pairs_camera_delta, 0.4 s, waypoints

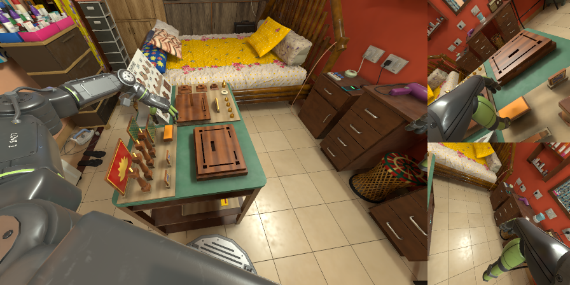R 425 3 304, 0 64 77, 55 -64 54, 96, tips 15 -12 123, 21 106 124, 4 106 125, -13 107 122, -28 104 102. L -227 -100 697, 0 65 76, -99 10 -8, 67, tips 15 -7 125, 23 -90 126, 6 -90 125, -10 -40 66, -21 -39 59. Base. Head 18 50. Camera 1354, 0 -64 -77

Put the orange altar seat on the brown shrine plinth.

R: position x=+0 y=+0 z=+0 rotation rx=+0.1 ry=+0.0 rz=+0.0 | L: position x=+1 y=+27 z=+33 rotation rx=+0.3 ry=+0.0 rz=-0.1 grip=+7 thumb thumb_x=+0 thumb_y=+5 thumb_z=-1 index index_x=+0 index_y=-2 index_z=+0 middle middle_x=+0 middle_y=-1 middle_z=+0 ring ring_x=+0 ring_y=+0 ring_z=+0 little little_x=-1 little_y=+0 little_z=+1 | base forward=+0 left=+0 turn_left=+0.0
